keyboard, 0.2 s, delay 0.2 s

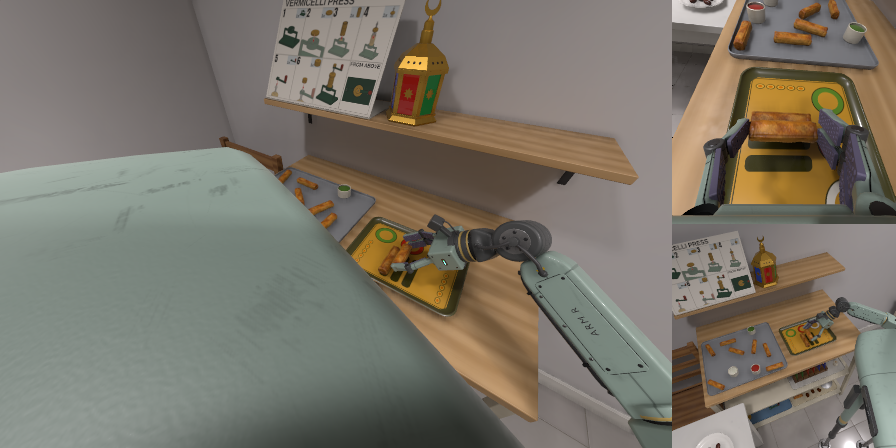R 177 447 377, -57 68 45, 55 -9 83, 84. Base. Head 58 42. Camera 513, 0 67 74, 100 0 0

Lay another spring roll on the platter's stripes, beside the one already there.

> x1
